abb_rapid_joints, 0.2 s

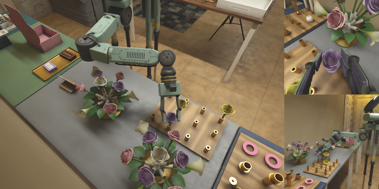R joints 6 93 -88 105 -136 80 80, 743 428 122, 71 29 -64, 38 -92 0, 47. Torso joints 577. Base. Camera 1110 440 737, -58 -21 -79, -31 95 -3
MoveAbsJ [6.3,92.7,-88.4,104.7,-135.9,79.9,80.3], vmax, fine, tool0;
g_MoveTo 46.9;
Set_torso [576.6];
Set_base [0.0,0.0,0.0];

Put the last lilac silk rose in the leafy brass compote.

MoveAbsJ [6.3,93.0,-88.0,104.7,-135.5,80.1,80.1], vmax, fine, tool0;
g_MoveTo 43.3;
Set_base [0.0,0.2,0.0];
